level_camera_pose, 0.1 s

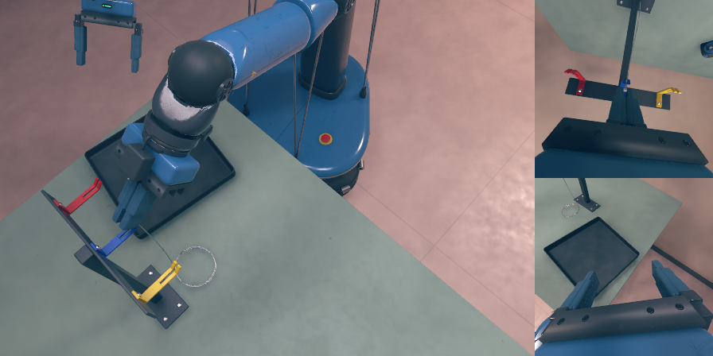R -368 706 587, -19 68 -71, -97 -24 3, 94. L -225 561 204, -54 63 -55, 72 0 -70, 5. Base. Camera 894, -6 91 41, 100 6 0
R408677397481568429403476503094 L444640301446563445572500430005 B500500500

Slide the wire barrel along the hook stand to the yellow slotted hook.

L447640304449568448571500430000
